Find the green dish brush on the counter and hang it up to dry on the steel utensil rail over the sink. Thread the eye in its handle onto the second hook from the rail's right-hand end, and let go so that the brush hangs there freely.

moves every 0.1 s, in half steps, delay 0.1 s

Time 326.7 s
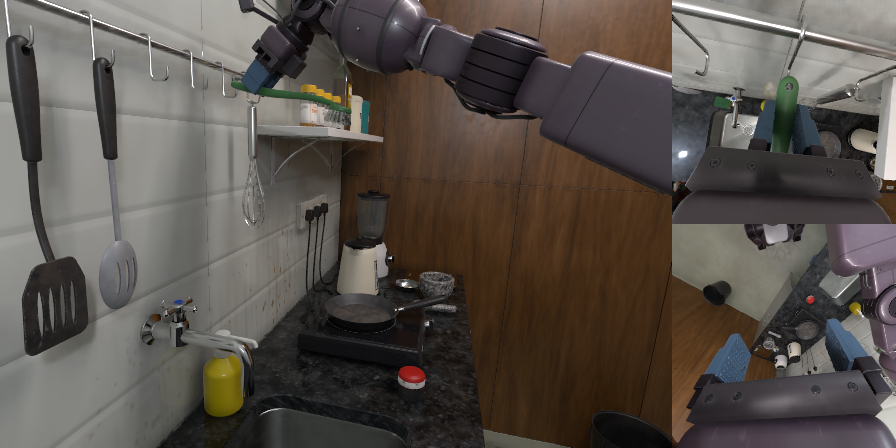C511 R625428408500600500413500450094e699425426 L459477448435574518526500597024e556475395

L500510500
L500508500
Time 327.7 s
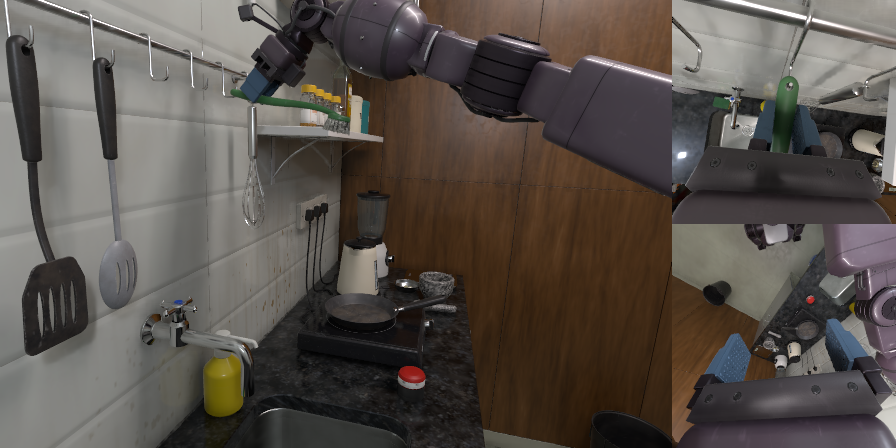C511 R625428408500600500413500450094e699424426 L459480448435574518526500597024e559475397

hold
hold
hold
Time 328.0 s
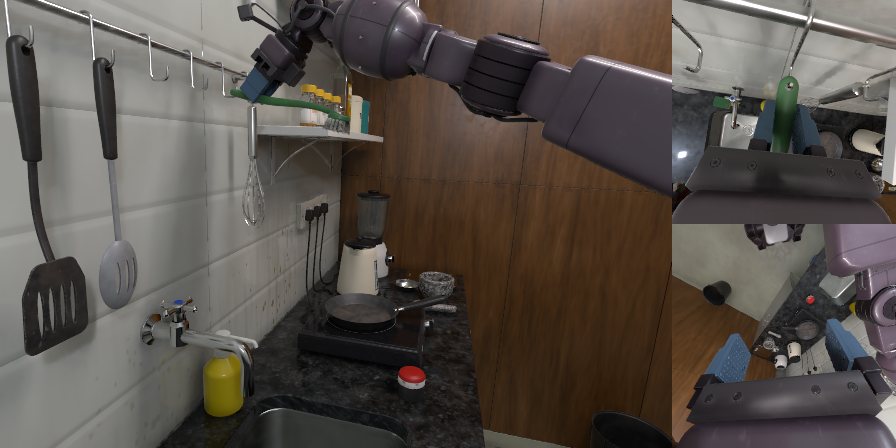C511 R625428408500600500413500450094e699424426 L459480448435574518526500597024e559475397

hold
L500502503502500509500
L499504501503500516500e548488529
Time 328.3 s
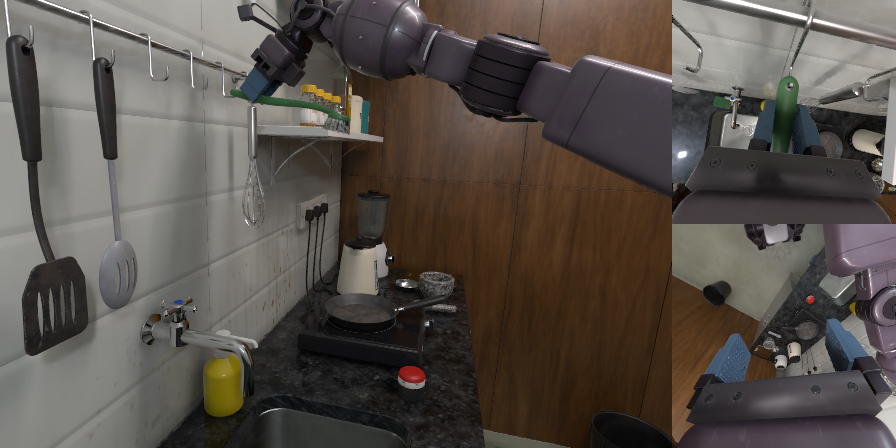C511 R625428408500600500413500450094e699424426 L459480448433572518526500596024e561476399

L497504500505500520500e553462517
L500506500505500520500e547448504
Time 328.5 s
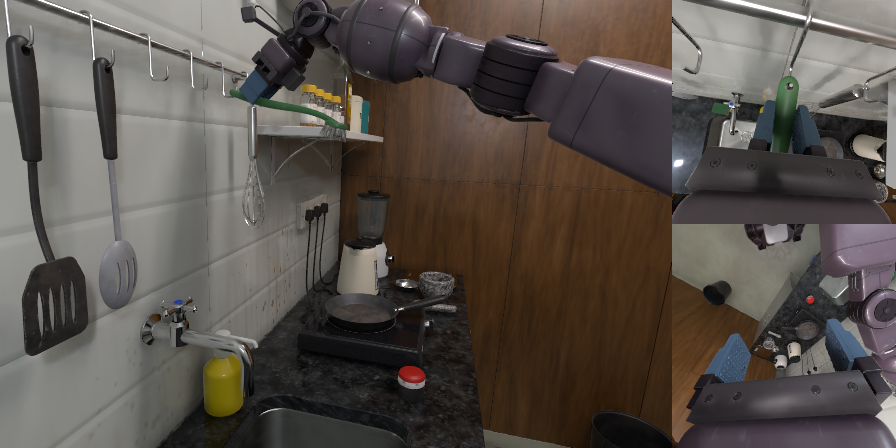C511 R625428408500600500413500450094e699424426 L458480448428567519526500596024e566472401

L501510501506502519500e541460504
L499510501506502522500e538472506
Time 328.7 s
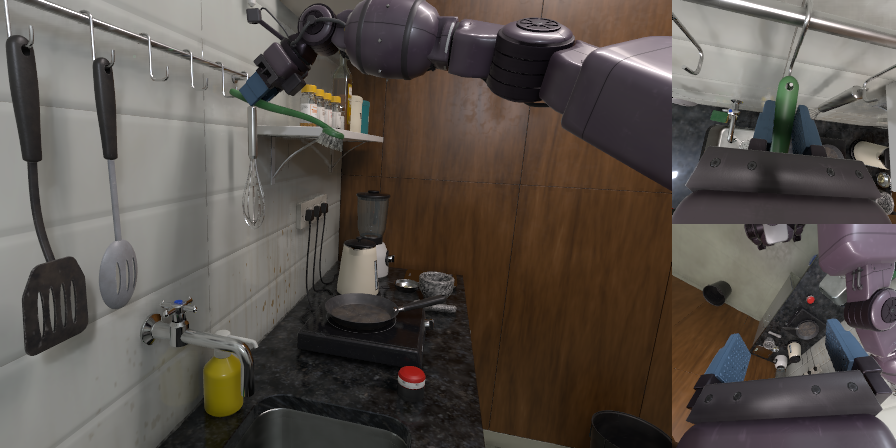C511 R625428408500600500413500450094e699424426 L458481448424561521527500596024e571468401

L497512503507502529500e538476506
L496512504508502533500e535482506
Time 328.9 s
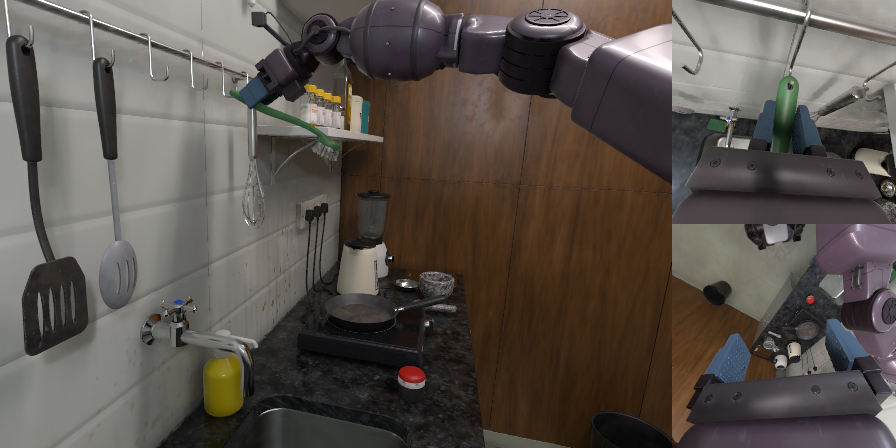C511 R625428408500600500413500450094e699424426 L458482448418552523528500596024e575465402

L496512501510502532500e525490507
L493512501510502532500e517498507
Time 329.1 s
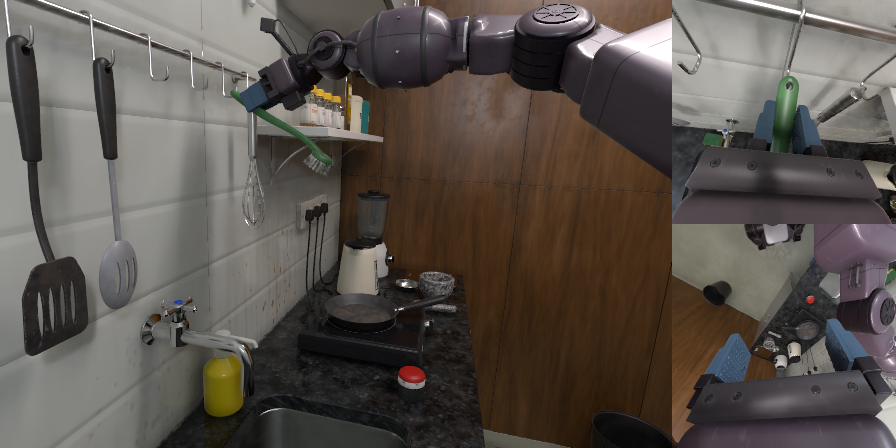C511 R626428408500600500413500450094e699424426 L457483449412540526528500596024e577464403

L491512502510502532500
L491512502510502532500
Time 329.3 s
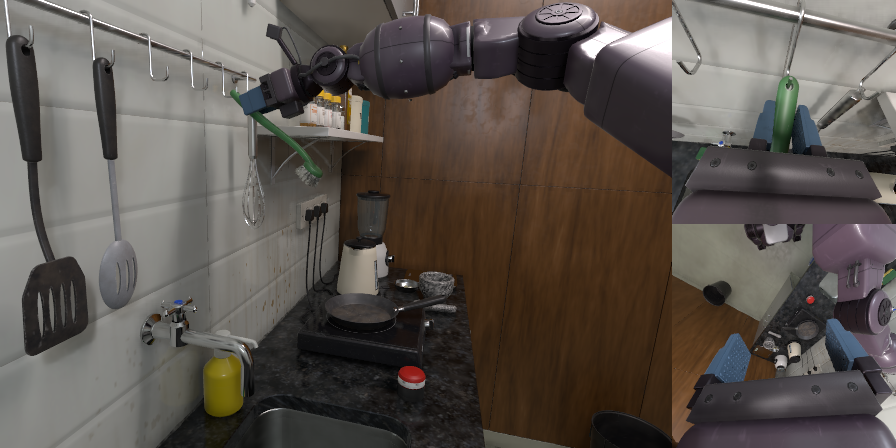C511 R625428408500600500413500450094e699425426 L456484449408528528529500596024e579465404

L491510502510502532500
L490510501510502532500e500532518
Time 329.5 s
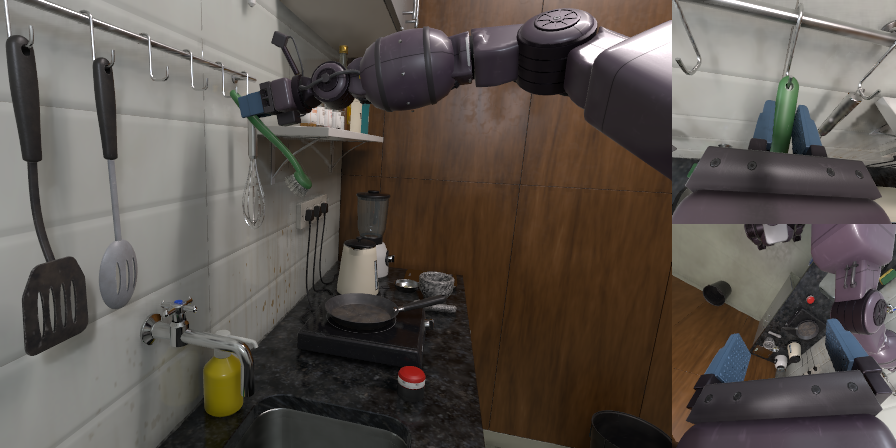C511 R625428408500600500413500450094e699425426 L455485449406515529530500595024e579467405

L490510501510504532500e502548526
L490508501511504533500e498568534
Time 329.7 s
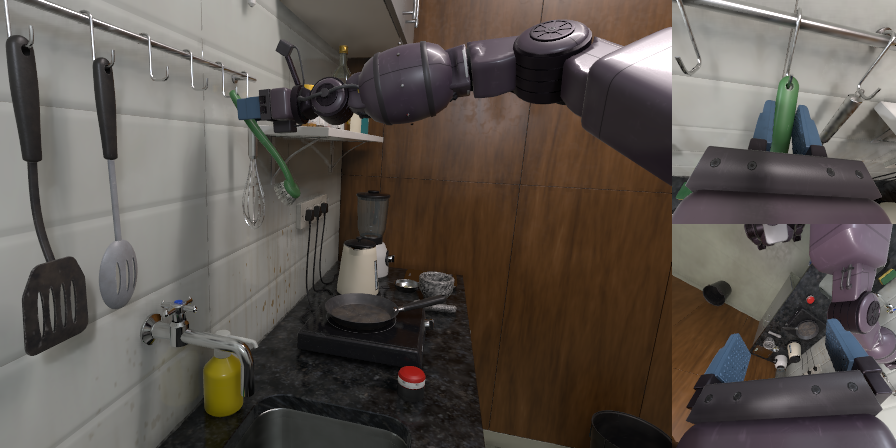C511 R625428408500600500413500450094e699425426 L454486449405503531531501595024e579471408

L489508502511502533500e500584535
L489508502513500532500e495598534
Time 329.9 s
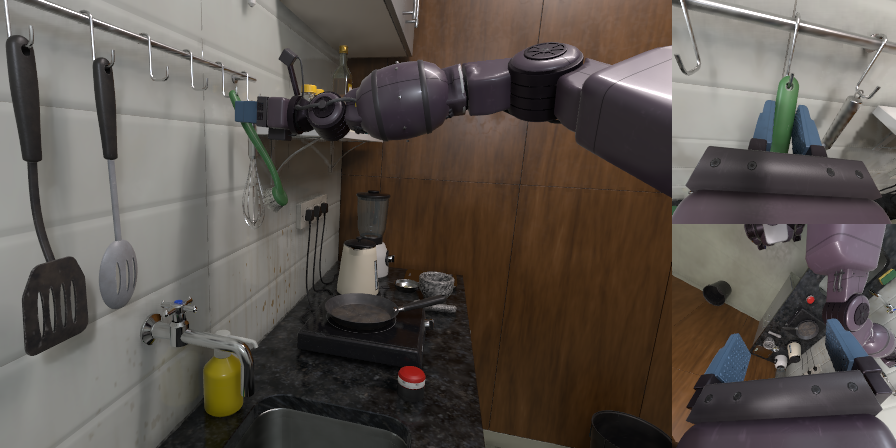C511 R625428408500600500413500450094e699424426 L453487450406490532532501595024e579480411

L489506502511502533500e490610528
L489504502512502535500e484612518
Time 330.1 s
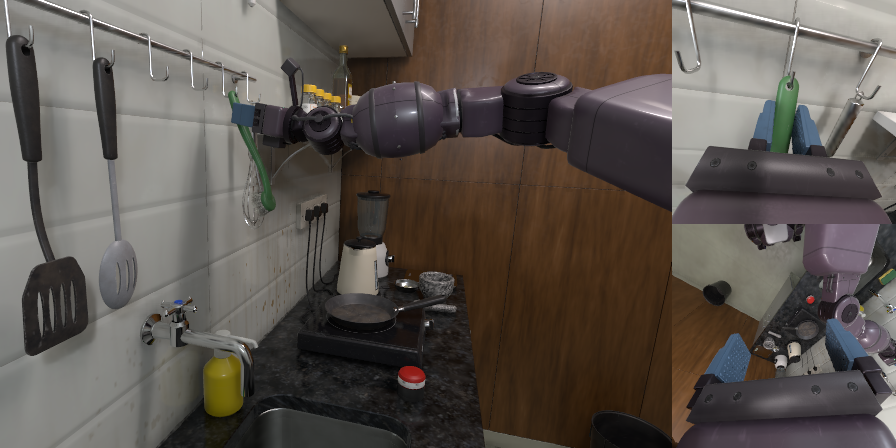C511 R625428408500600500413500450094e699424426 L451487450408478532532501595024e578491414

L487502504512500535500e476612506
L490502504511500530500e473598497
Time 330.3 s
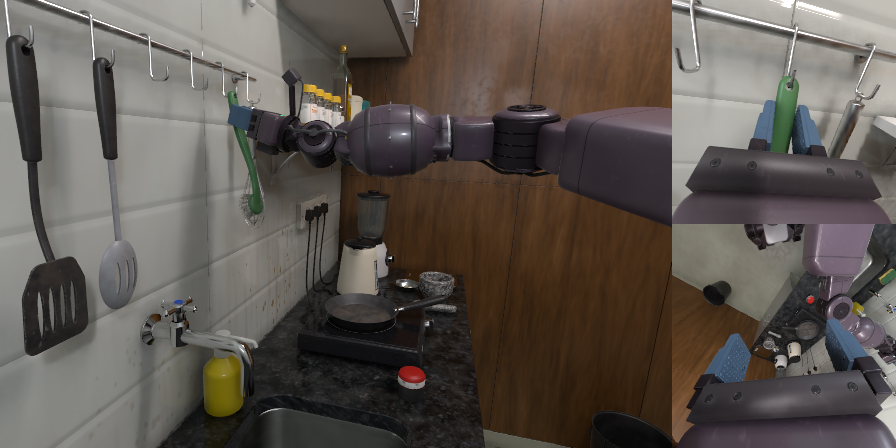C511 R625428408500600500413500450094e699424426 L450487450411465531532500595024e575502415

L491504505510500526500e469574490
L494502503507500520500e474548489
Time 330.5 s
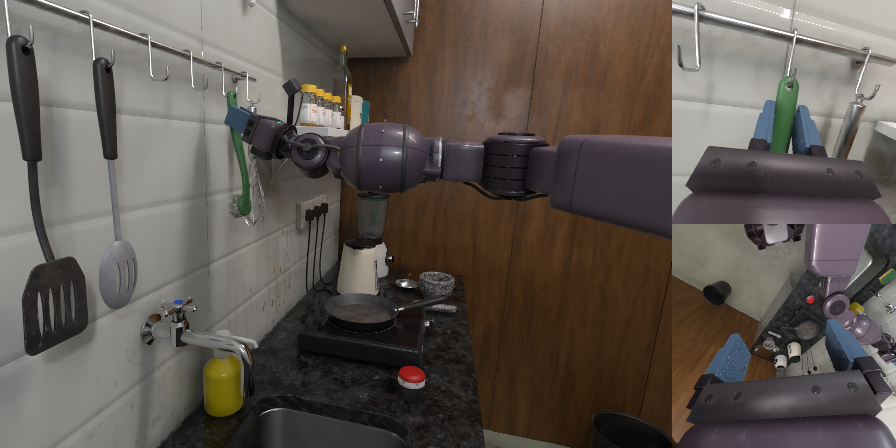C511 R625428408500600500413500450094e699424426 L449488451415456529533500595024e572510414

L496502501504500513500
L497502500503500506500
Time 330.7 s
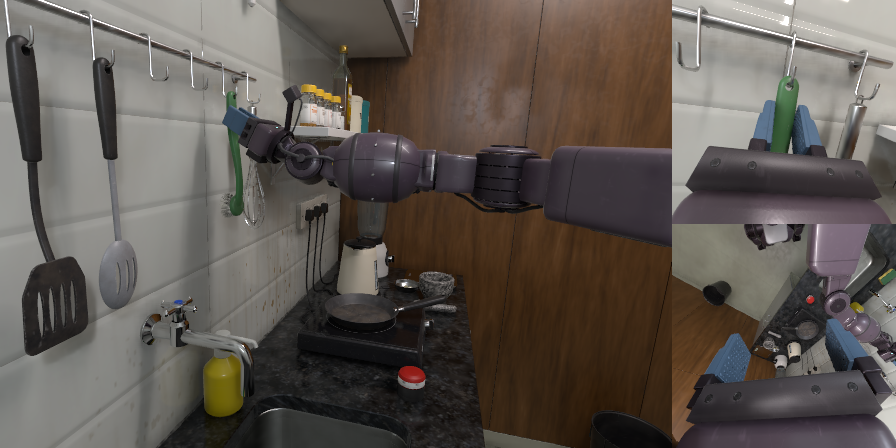C511 R625428408500600500413500450094e699425425 L448488451417451529533500595024e570513413

hold
hold
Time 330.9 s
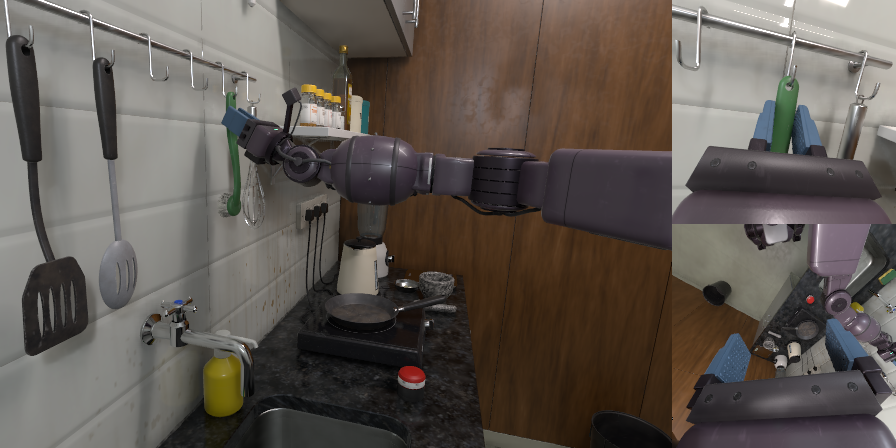C511 R625428408500600500413500450094e698425425 L448488451418450528532500595024e569513413

hold
hold
Le497514500
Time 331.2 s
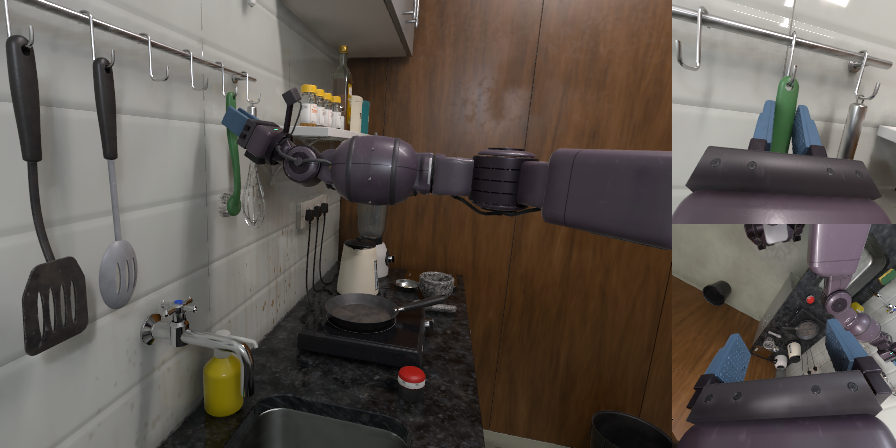C511 R625428408500600500413500450094e698425425 L448488451418450528533500595024e569513413

L500500500e496532498
Le494540497
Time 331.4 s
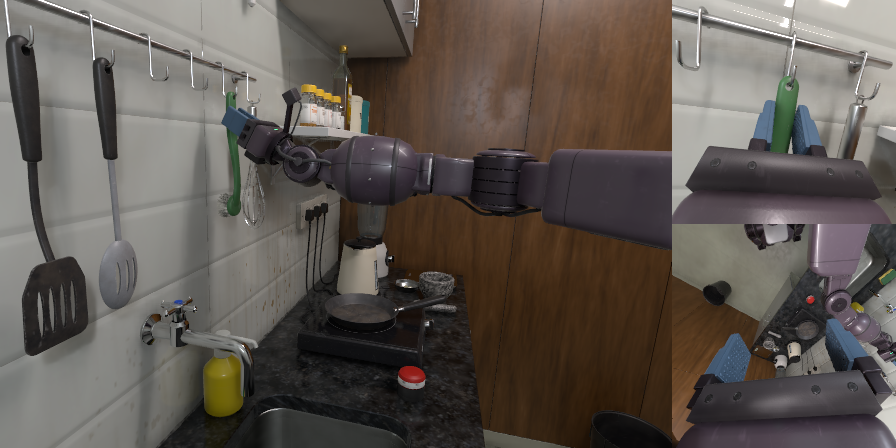C511 R625428408500600500413500450094e699424426 L448488451418451528532500595024e569516413

Le493540495
L500500500e495534494
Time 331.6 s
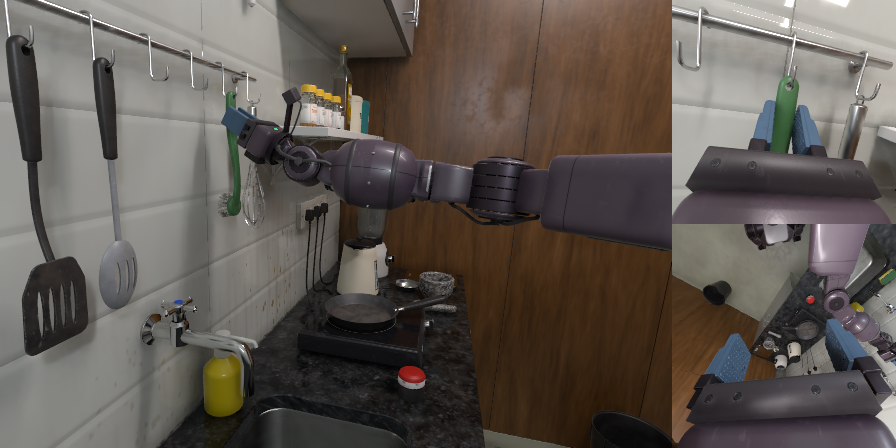C511 R625428408500600500413500450094e699425426 L448488451418451528532500595024e569520412

Le493534493
Le492534491
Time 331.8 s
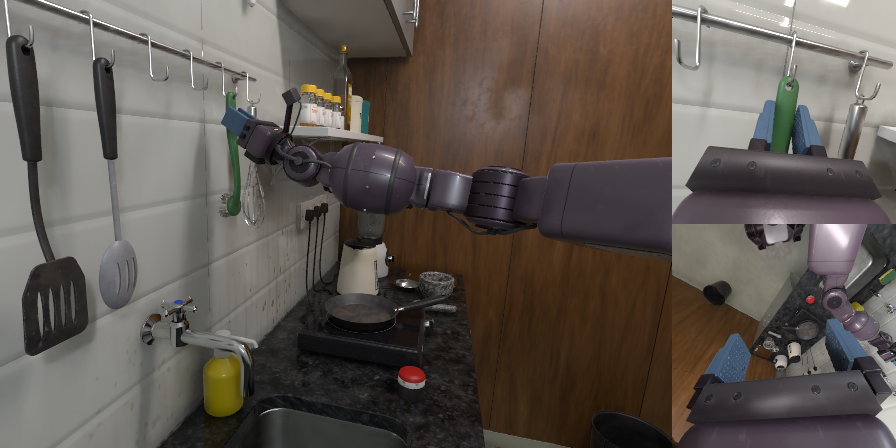C511 R625428408500600500413500450094e699424426 L448488451418451528532500595024e568524411

Le491534490
Le489532488
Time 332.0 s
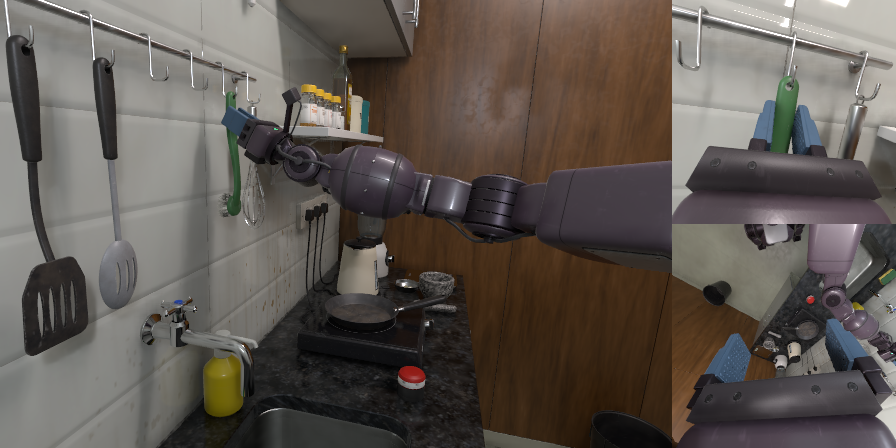C511 R625428408500600500413500450094e699424426 L448488451418451528532500595024e567527410

Le489530488
L501498499500500503528e489526488
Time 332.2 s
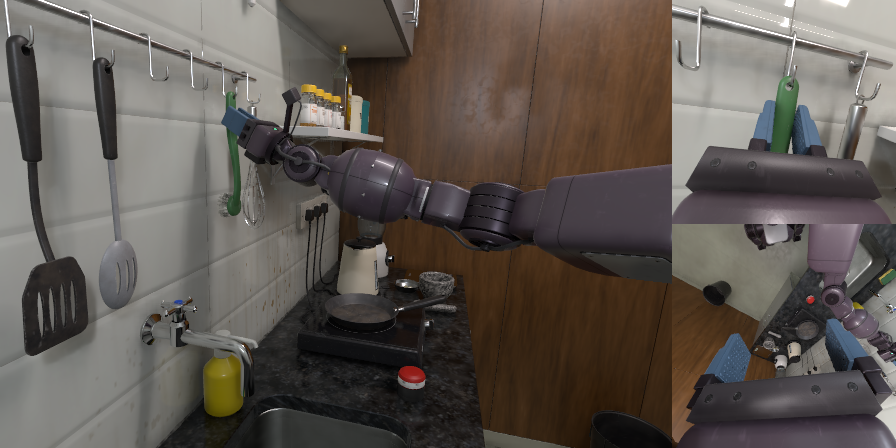C511 R625428408500600500413500450094e699424426 L448488451418451528532500595024e566530409

Le492518491
L500500500500500500500
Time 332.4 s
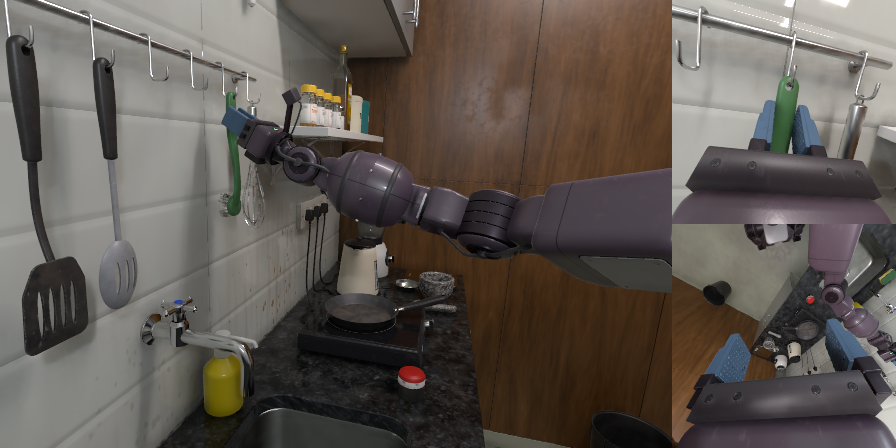C511 R625428408500600500413500450094e699424426 L448488451418450528532501595024e565532408

L511504498
L526508493
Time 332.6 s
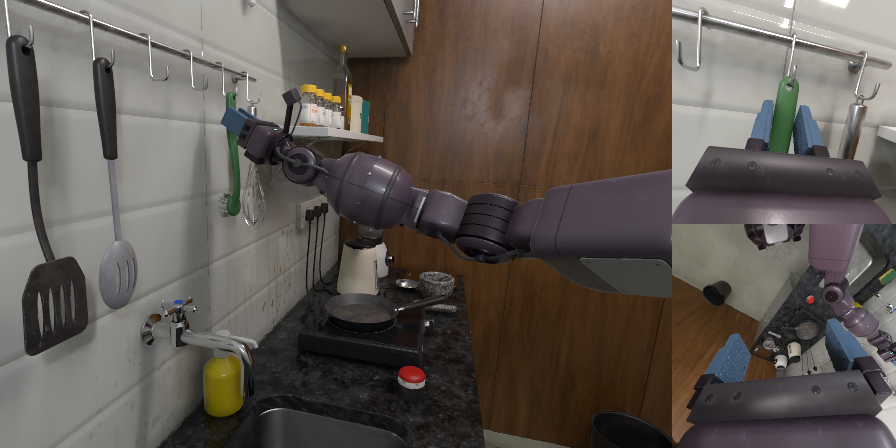C511 R625428408500600500413500450094e699424426 L448488451418450528532500595042e566534408

L535514485
L534514475
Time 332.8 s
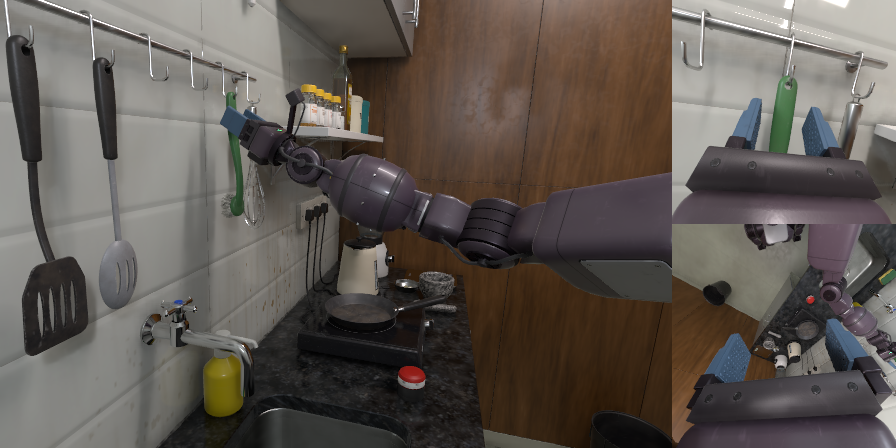C511 R625428408500600500413500450094e699424426 L452489450418451528532500595052e568540408

L533512468
L533512468e472604431
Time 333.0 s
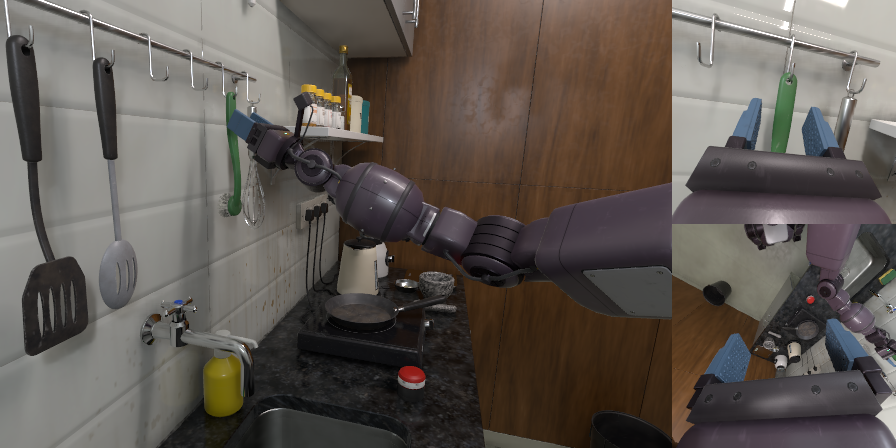C511 R625428408500600500413500450094e699424426 L455491447418451528532500595052e568550404

L538514455e461610406
L547520436
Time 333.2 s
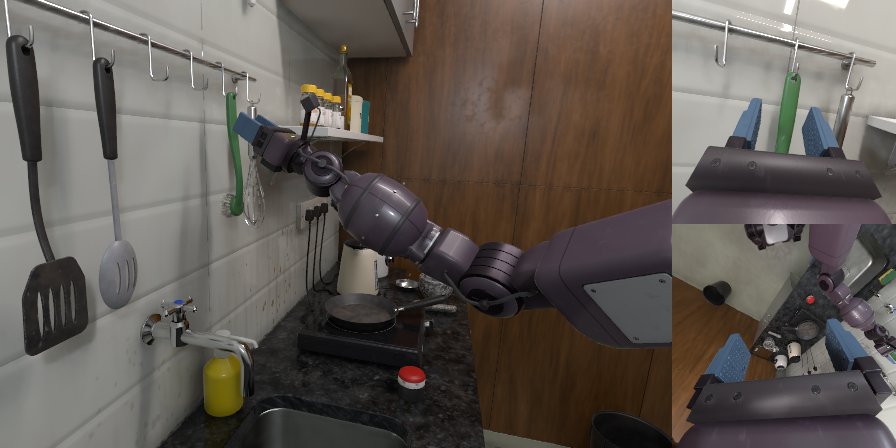C511 R625428408500600500413500450094e699424426 L459492444418451528532500595052e564561394

L550522430
L546518437
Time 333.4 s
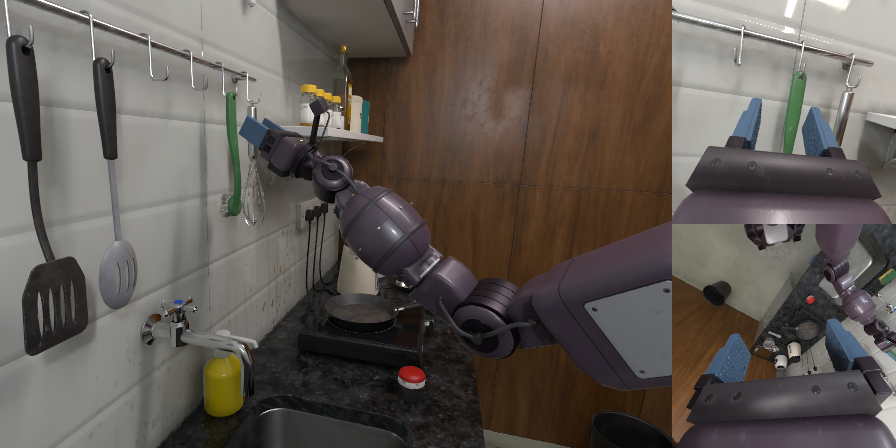C511 R625428408500600500413500450094e699424426 L464495437417451528532500595052e561571384

L529510455
L512504478
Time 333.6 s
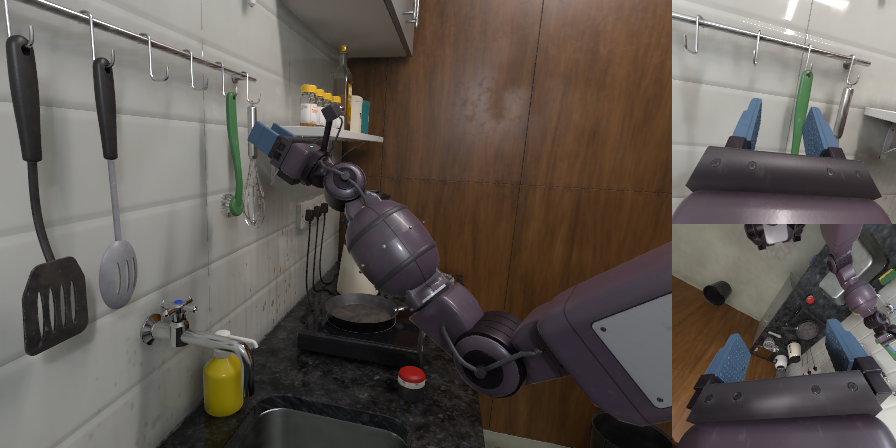C511 R625428408500600500413500450094e699424426 L469497431418451528532500595052e561576378

hold
L499498499
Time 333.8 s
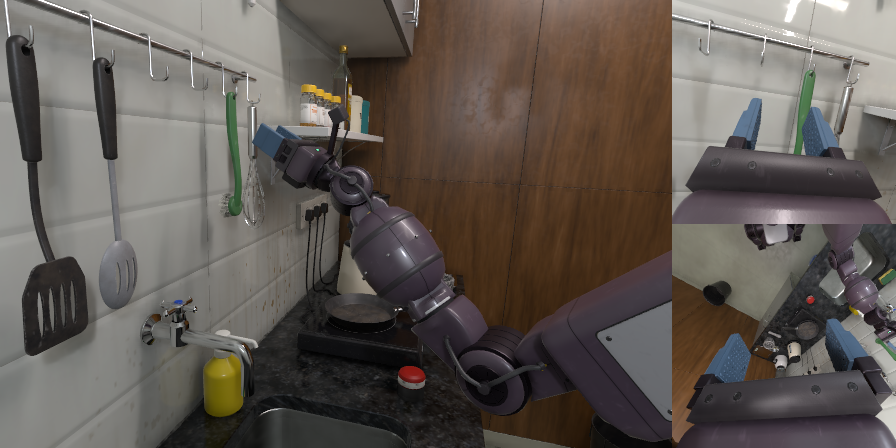C511 R625428408500600500413500450094e699424426 L470497429418451528532500595052e561577377

hold
hold
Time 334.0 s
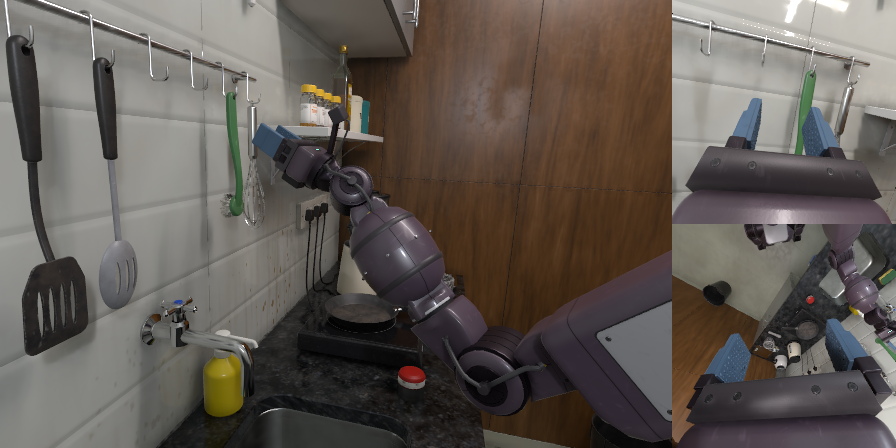C511 R625428408500600500413500450094e699424426 L469497429418451528532500595052e561577377

hold
hold
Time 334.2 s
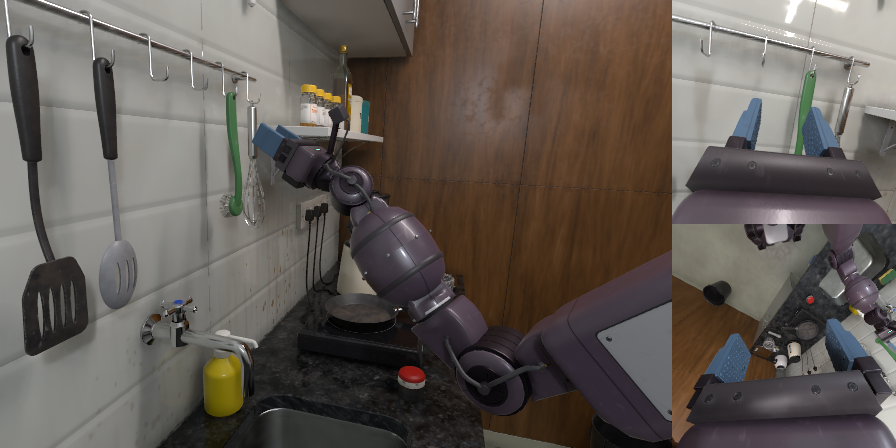C511 R625428408500600500413500450094e699424426 L469497429418451528532500595052e561577377

L500500500500502500500
hold
